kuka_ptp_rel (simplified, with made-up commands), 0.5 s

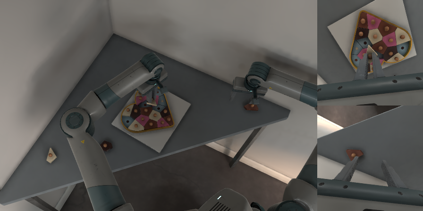R joints 94 52 -92 108 -93 89 -106, 608 -307 67, 10 -3 -99, 32 95 1, 74. L joints 93 21 -87 83 92 -94 94, 670 81 80, 0 0 -100, -52 85 1, 13. Torso joints 603. Base. Camera 7 197 1374, 43 -10 -90, -17 -98 2

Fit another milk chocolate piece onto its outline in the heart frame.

R: PTP_REL {A1 0.31, A2 4.56, A3 -1.07, A4 0.70, A5 -0.17, A6 -0.91, A7 -3.83}
L: PTP_REL {A1 0.08, A2 -4.75, A3 -0.61, A4 -4.77, A5 0.01, A6 0.58, A7 -1.56}
L: GRIP(9.3)
SET_torso({t1 -1.8})
